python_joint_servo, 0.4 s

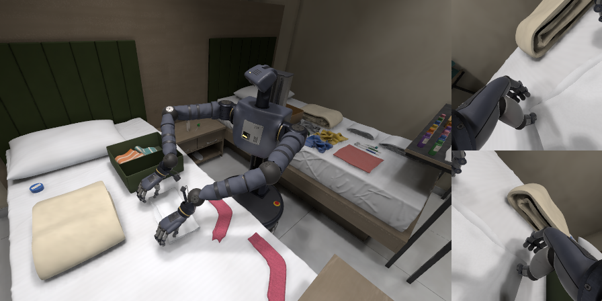R joints 90 40 -112 92 38 -60 85, 655 -237 612, 13 -12 -99, 97 -18 15, 39, tips 16 20 124, 21 73 125, 4 74 125, -13 74 122, -28 76 109. L joints 87 7 -113 55 65 -33 45, 738 0 611, 17 2 -99, -90 41 -15, 38, tips 15 -20 124, 21 -74 125, 4 -73 125, -13 -74 122, -27 -76 109. Torso joints 416. Base. Camera 1055 478 1437, -68 -47 -56, -60 79 7
right.servo_j([1.562, 0.704, -1.950, 1.607, 0.668, -1.039, 1.479])
right.gripper.move(0.039)
right.move_thumb(0.016, 0.020, 0.124)
right.move_index(0.021, 0.073, 0.125)
right.move_middle(0.004, 0.074, 0.125)
right.move_ring(-0.013, 0.074, 0.122)
right.move_little(-0.028, 0.076, 0.109)
left.servo_j([1.522, 0.128, -1.964, 0.953, 1.130, -0.577, 0.777])
left.gripper.move(0.038)
left.move_thumb(0.015, -0.020, 0.124)
left.move_index(0.021, -0.074, 0.125)
left.move_middle(0.004, -0.073, 0.125)
left.move_ring(-0.013, -0.074, 0.122)
left.move_little(-0.027, -0.076, 0.109)
torso.move(0.416)
base.move(0.000, 0.000, 0.000)

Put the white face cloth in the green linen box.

right.servo_j([1.567, 0.725, -1.952, 1.656, 0.531, -1.061, 1.569])
right.move_index(0.021, 0.074, 0.125)
right.move_ring(-0.012, 0.074, 0.122)
left.servo_j([1.529, 0.172, -1.953, 1.035, 0.906, -0.536, 0.979])
left.move_thumb(0.015, -0.019, 0.125)
left.move_index(0.021, -0.074, 0.126)
left.move_middle(0.004, -0.074, 0.125)
left.move_ring(-0.013, -0.073, 0.121)
torso.move(0.414)
